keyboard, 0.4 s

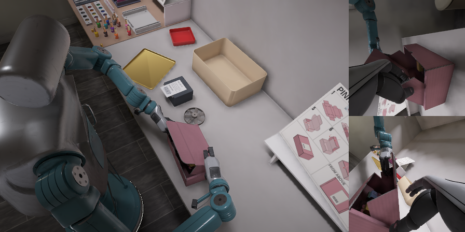R 136 885 402, 2 86 51, -7 -51 86, 82, tips 15 -2 124, 21 95 125, 4 95 125. L 24 915 593, 79 59 18, -27 6 96, 0, tips 17 -43 122, 22 -55 124, 5 -56 124. Base. Camera 1030, 1 81 58, 100 -1 0

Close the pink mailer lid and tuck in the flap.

R> a9 f17 w24 x1
